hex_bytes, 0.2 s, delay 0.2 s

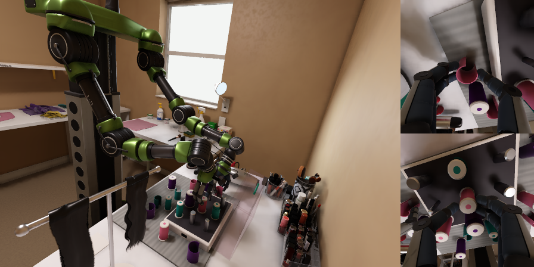R 72 486 618, -1 100 -3, -63 -3 -78, 30, tips 0 -24 145, 12 24 146, -12 22 146. L 163 542 771, 0 100 0, -78 0 -63, 31, tips 0 25 145, 12 -23 147, -12 -23 147. Base. Camera 593, 4 32 95, 99 -12 0

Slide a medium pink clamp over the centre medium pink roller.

6518FA7C58197F18F6B158008008008008008008008008008208436487FF7FD758E1B8007BE7E78008367F38008297F5800800800
